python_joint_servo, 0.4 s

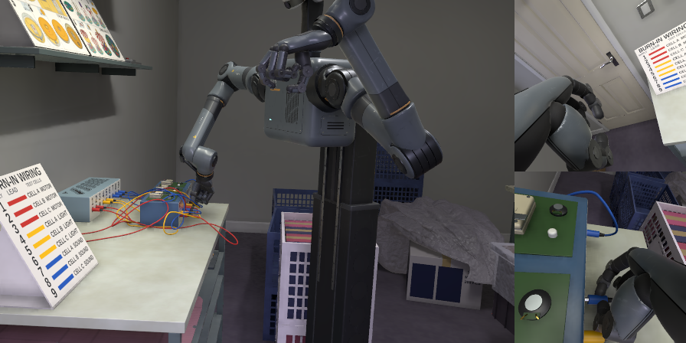R joints -20 99 -36 116 -134 61 13, 214 -504 849, 39 -12 -91, -74 -63 -23, 0, tips 14 36 107, 25 54 109, 6 45 63, -14 43 56. L joints -7 57 56 136 81 -99 13, 391 440 1298, 20 -2 -98, -97 11 -20, 10, tips 18 -28 107, 26 -65 109, 6 -44 75, -13 -40 67. Torso joints 769. Base. Camera 922 1381 1307, -45 -88 -16, -89 45 4
right.servo_j([-0.348, 1.731, -0.622, 2.032, -2.337, 1.071, 0.227])
right.gripper.move(0.000)
right.move_thumb(0.014, 0.036, 0.107)
right.move_index(0.025, 0.054, 0.109)
right.move_middle(0.006, 0.045, 0.063)
right.move_ring(-0.014, 0.043, 0.056)
left.servo_j([-0.125, 0.987, 0.983, 2.379, 1.412, -1.727, 0.220])
left.gripper.move(0.010)
left.move_thumb(0.018, -0.028, 0.107)
left.move_index(0.026, -0.065, 0.109)
left.move_middle(0.006, -0.044, 0.075)
left.move_ring(-0.013, -0.040, 0.067)
torso.move(0.769)
base.move(0.000, 0.000, 0.000)

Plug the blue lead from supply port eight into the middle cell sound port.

right.servo_j([-0.312, 1.722, -0.614, 1.986, -2.239, 1.089, 0.100])
right.move_thumb(0.021, 0.055, 0.096)
right.move_index(0.024, 0.035, 0.095)
right.move_ring(-0.013, 0.043, 0.057)
left.servo_j([-0.124, 0.990, 0.976, 2.375, 1.408, -1.723, 0.221])
left.move_thumb(0.017, -0.028, 0.107)
left.move_index(0.025, -0.065, 0.108)
left.move_middle(0.006, -0.044, 0.074)
left.move_ring(-0.013, -0.040, 0.066)
